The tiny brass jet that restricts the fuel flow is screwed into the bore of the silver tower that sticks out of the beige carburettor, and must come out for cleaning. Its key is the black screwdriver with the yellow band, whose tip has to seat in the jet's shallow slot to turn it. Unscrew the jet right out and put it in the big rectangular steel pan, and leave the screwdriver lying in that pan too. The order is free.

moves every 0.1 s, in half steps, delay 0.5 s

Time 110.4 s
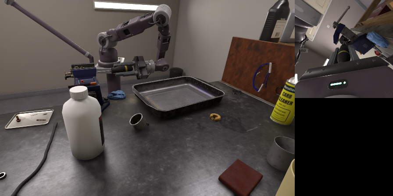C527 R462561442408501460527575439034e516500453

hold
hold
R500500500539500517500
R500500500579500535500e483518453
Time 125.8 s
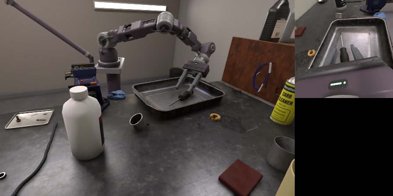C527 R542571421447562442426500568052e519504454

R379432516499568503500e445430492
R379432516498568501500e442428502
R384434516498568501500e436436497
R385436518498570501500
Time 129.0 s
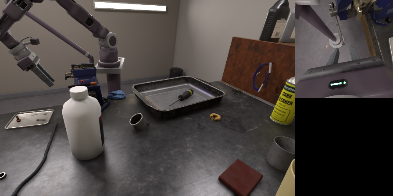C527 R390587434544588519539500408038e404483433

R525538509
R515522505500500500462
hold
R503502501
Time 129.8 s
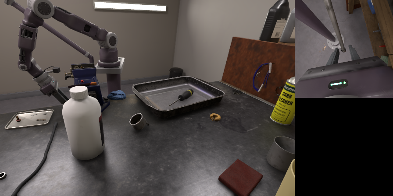C527 R400610440544588519539500408038e400496426

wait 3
R494496496
R489488494
R478476489
R471464486
R460448481
R455434479
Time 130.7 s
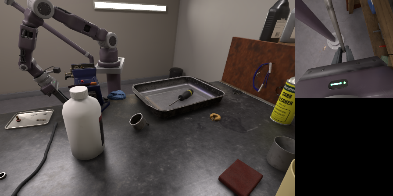C527 R400609440543588519539500408015e400496427

R455416479
R460400481
R473384487
R484372491
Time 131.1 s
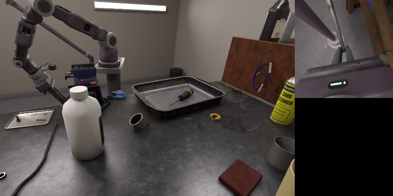C527 R394603438543588519539500408015e400493428

R502368499
R520368507
R543374517
R562380525501500493500
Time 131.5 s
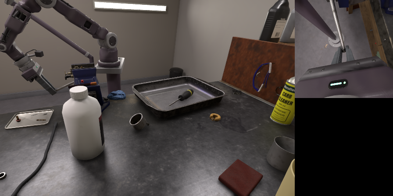C527 R386581434542589518539500408016e403484433

R578394533503500490500
R593408538504500488500
R607424546506500487500
R614442549505500485500
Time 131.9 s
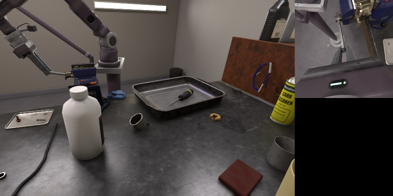C527 R389559436542589518539500408016e413469442

R617466550506500487500
R609490547504500488500
R588512538
R562528527503500492500
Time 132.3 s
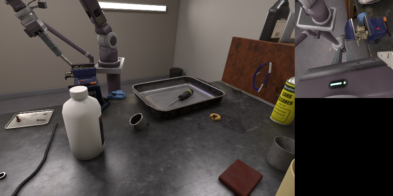C527 R409539444547586520539500408016e427457455

R531532513
R510528504501500497518
R500516500
hold
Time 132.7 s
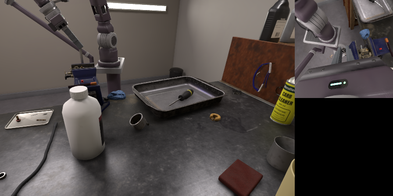C527 R427538452551583521539500408016e437451469

hold
hold
hold
R502490495
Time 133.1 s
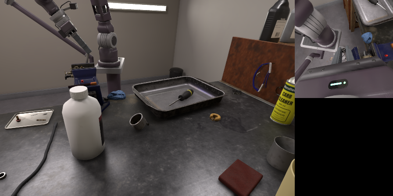C527 R431543454553582522539500408031e437451467

R504478488500498500500
R509466479498494501500
R512462476494486502484
R515470473487470505500
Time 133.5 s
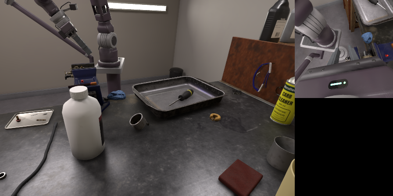C527 R431543454553582522539500408034e437451467

R517484472481452506500
R516504474473436509500
R514520477468424513500
R513530478465418514500
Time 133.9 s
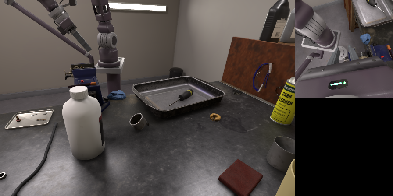C527 R433536450550584524546498411034e439450470

R514532477464416512500
R514530477464416512500
R516530474465414514500
R513528473467416513500
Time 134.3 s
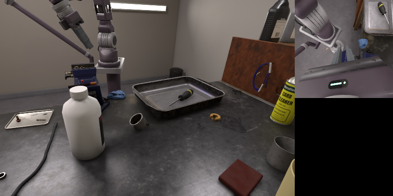C527 R436538444531591526581489443018e443449474

R511524474468416511500
R508520477474414506500
R503516481482412503500
R499512486490410502500
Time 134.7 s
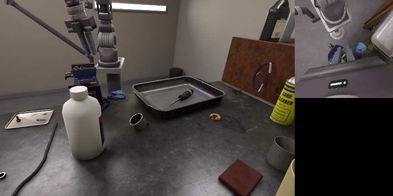C527 R439544440509598515600491502018e446448481

R493508488494408500500
R492506490497408499500
R492506490500408500500
R492506490500406500500
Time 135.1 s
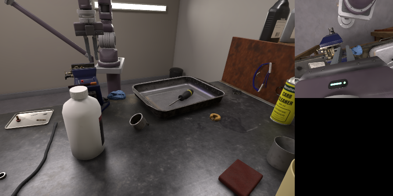C527 R440548435500600501580499560018e447448486

R490506491500406500500
R490504491500414500500
R493504492501426502500
R495504493498446501500
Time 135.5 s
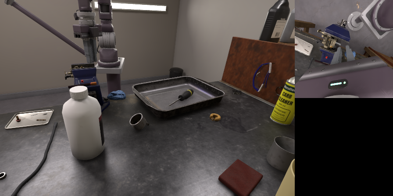C527 R439550433500600500536500593018e447448485

R497502497498464501500
R497502499500482500500
hold
hold
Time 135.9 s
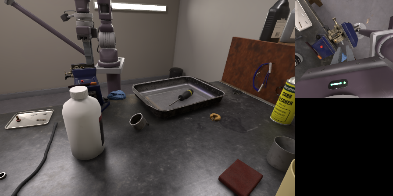C527 R437551431500600500472500596018e447448482

R500498500500500500500
hold
R500500500
hold
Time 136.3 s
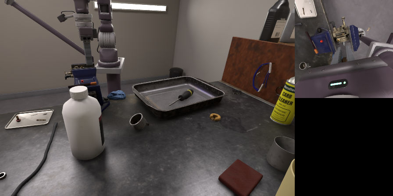C527 R437551431500600500461500592018e447448481

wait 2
R500510500
R500520500
R498536501
R497544499
R497548499
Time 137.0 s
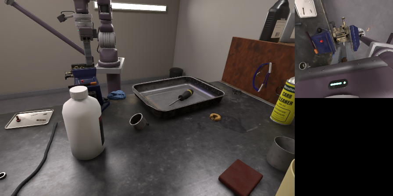C527 R437551431500600500461500592018e447448481

R497542499
R496534500
R496526500
R497518499
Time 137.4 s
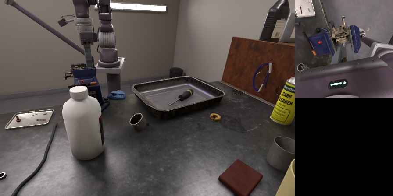C527 R436559431500600500461500592018e447449476

R499512498
hold
hold
hold
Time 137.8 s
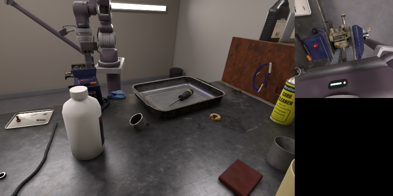C527 R436565431500600500461500592018e448450469

R500500500500500500482
hold
hold
hold
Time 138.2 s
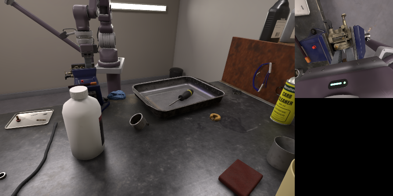C527 R436567431500600500461500592018e448451467

hold
hold
hold
hold
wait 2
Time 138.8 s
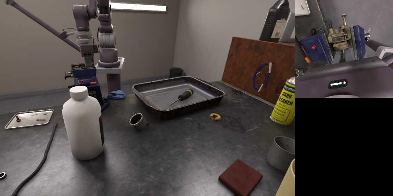C527 R436567431500600500461500592011e448451467

R500498500
R500496500
R500494500
R498494501
hold
hold
R500498500
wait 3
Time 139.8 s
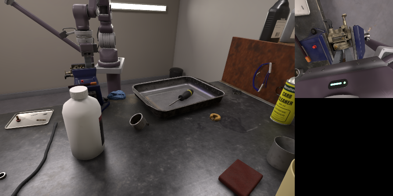C527 R436566431500600500461500592011e447450468

hold
R496498500499498503500
R493496499499496503500
R488496496499494503500
R483496494
R480498493
R478498489500498500500
R473498487
R473498485
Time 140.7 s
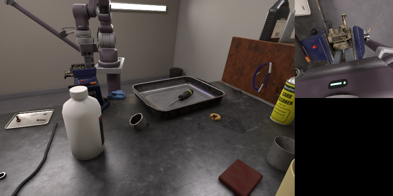C527 R435565431500600500459500591011e447450468

R477498490
R479496491
R482494492
R484492493
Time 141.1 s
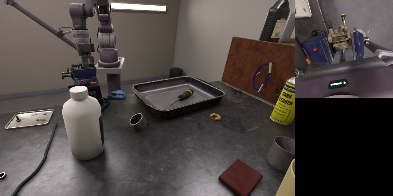C527 R431565429500600500457500590011e446451466

R490486497499500503500
R495480498
R500480500
R500486500
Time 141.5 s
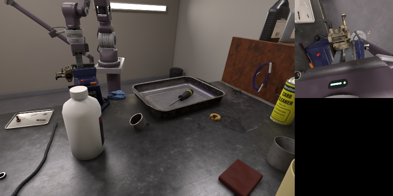C527 R426565427500600500457500590011e445451464

R500492500
hold
hold
hold
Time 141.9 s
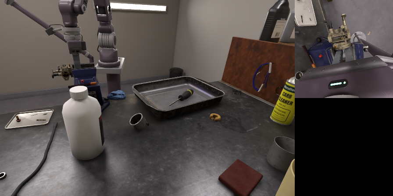C527 R425562426499600499457500590011e445451467

R500488500
R500474500500500500500
R502454499501502497500
R504440500503502492500
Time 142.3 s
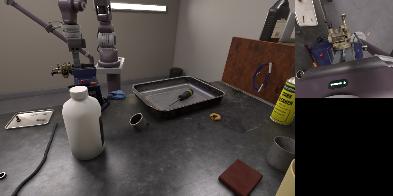C527 R425561427499600500457500590011e445451467

R516432502506502487500
R534432504507502486500
R564450503506500489500
R591472502503496492500
R611492503502492495500
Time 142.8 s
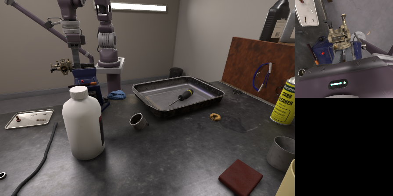C527 R425554427500600500458500591011e445449473

R624502504501490497500
R631512504501490497500
R633518505499490498500
R633524503499490498500
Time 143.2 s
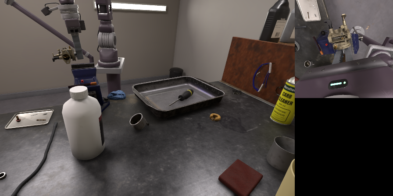C527 R437542427509600504458500591011e446449478

R631526504499490498500
R631530504501490497500
R629534504499492496500
R628540502499492496500
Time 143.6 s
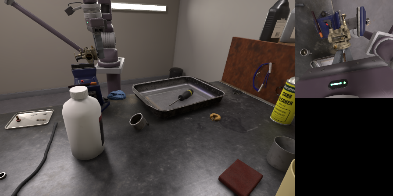C527 R458543428509599506453499588011e449449479

R626544503499490498500
R626548503501490497500e575532444
R622552503499492498500
R607558502499492498500
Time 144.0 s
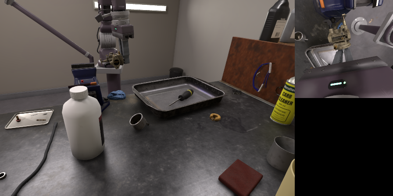C527 R488550428508599506446499584011e456450470

R585564503
R557574503497496499500
R533580502
R513574499495498504500
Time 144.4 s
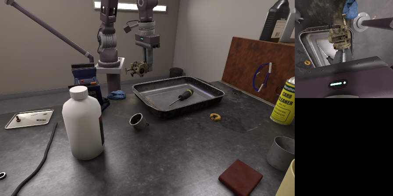C527 R512559429508599507441499581011e470456459

R502562499494500507500
R497542499494500507500
R497524499495500504500
R499508498497500503500
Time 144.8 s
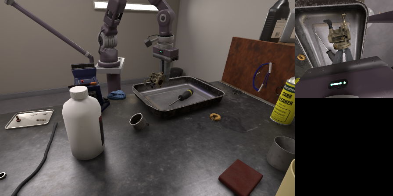C527 R524572429508599507438499579011e483465452

R500502500
hold
hold
hold
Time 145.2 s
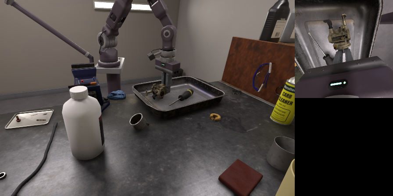C527 R525583429504600504438500578011e489469451

R497502499496500506500
R497504497491500510500
R497506497485500517500
R494506496481500523500
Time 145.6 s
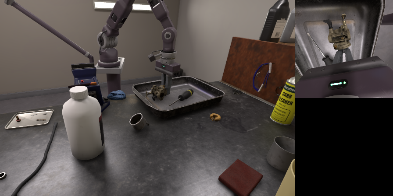C527 R525584429504600503438500579011e490469451

R493504494479500528500e543516537
R493502494479500528500e537518528
R493500494478500526500e532520522
R492498497480500525500e531522518
R494496496478498526500e529526508
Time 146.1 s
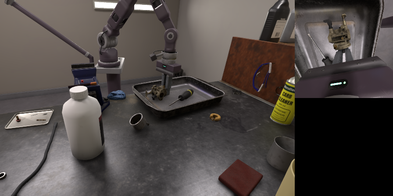C527 R524585428495600496438500579011e496471457

R494496496477498529500e530532499
R493496494475500529500e531538492
R495496493477500529500e531540492
R496496495483500522500e525534492
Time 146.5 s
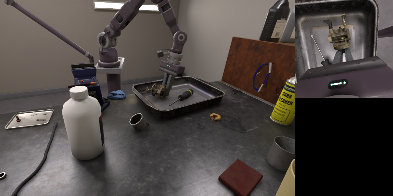C527 R523585427476596482438500579011e503475461

R497498497488500513500e516524496
R497498499494500507500
hold
hold
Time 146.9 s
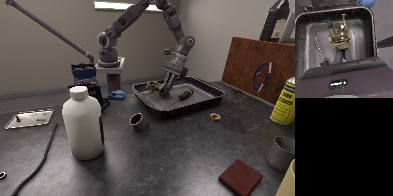C527 R521584426456583466438500578011e509482461

R500500500
hold
hold
R501490502503500497500
